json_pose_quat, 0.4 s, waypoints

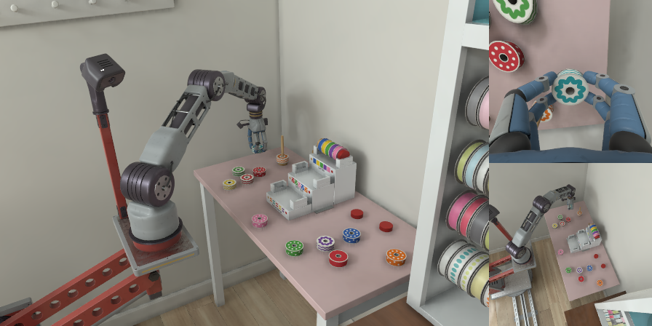R 894 402 71, 0 0 -100, 13 99 0, 38, tips 19 -27 146, 18 27 146, -18 27 146, -18 -29 146. Base. Camera 84 -1174 856, 38 81 -44, 89 -45 -6
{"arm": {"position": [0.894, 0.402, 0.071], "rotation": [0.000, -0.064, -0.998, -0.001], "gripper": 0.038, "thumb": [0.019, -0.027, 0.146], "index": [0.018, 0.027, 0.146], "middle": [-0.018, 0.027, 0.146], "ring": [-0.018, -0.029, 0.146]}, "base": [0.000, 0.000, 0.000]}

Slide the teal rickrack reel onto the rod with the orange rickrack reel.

{"arm": {"position": [0.924, 0.368, 0.152], "rotation": [0.000, 0.043, -0.999, -0.001], "gripper": 0.024, "thumb": [0.019, -0.016, 0.143], "index": [0.018, 0.010, 0.141], "middle": [-0.018, 0.010, 0.141], "ring": [-0.018, -0.010, 0.141]}}
